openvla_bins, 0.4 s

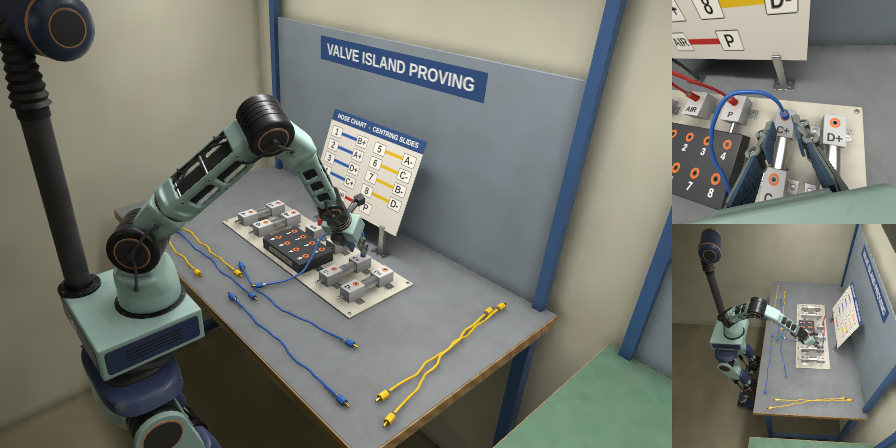R 62 68 1545, 28 42 86, 88 23 -41, 30. Base. Camera 899, 2 -88 -48

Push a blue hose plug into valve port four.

85 118 101 90 140 163 55 128 128 128
